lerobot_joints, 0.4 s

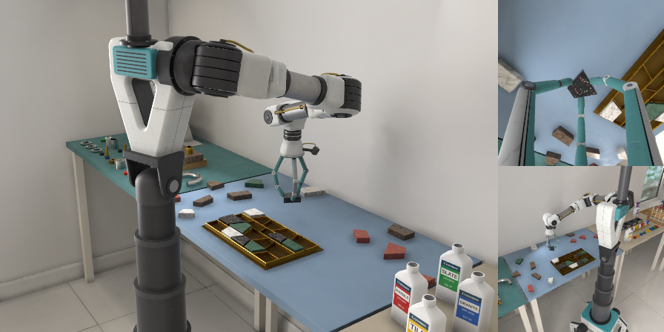R joints 76 23 -103 90 75 -71 -94, 586 -48 70, 1 0 -100, -96 27 -1, 39, tips 0 -26 199, 23 13 199, -23 13 199. Torso joints 490. Base. Camera -891 -990 752, 76 58 -31, 61 -79 0
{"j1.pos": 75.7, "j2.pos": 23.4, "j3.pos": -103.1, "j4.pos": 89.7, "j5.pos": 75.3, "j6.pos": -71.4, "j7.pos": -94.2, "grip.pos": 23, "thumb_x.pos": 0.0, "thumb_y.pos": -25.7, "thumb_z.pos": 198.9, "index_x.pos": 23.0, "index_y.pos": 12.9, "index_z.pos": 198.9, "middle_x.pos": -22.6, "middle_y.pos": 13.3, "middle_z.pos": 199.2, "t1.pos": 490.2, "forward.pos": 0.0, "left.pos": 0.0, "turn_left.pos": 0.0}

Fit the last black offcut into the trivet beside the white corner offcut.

{"j1.pos": 70.4, "j2.pos": 28.4, "j3.pos": -101.7, "j4.pos": 108.0, "j5.pos": 65.9, "j6.pos": -76.3, "j7.pos": -33.8, "grip.pos": 14, "thumb_x.pos": 0.0, "thumb_y.pos": -14.1, "thumb_z.pos": 196.3, "index_x.pos": 6.6, "index_y.pos": 4.2, "index_z.pos": 193.4, "middle_x.pos": -6.2, "middle_y.pos": 3.1, "middle_z.pos": 193.6, "t1.pos": 490.0, "forward.pos": 0.0, "left.pos": -0.1, "turn_left.pos": 0.0}
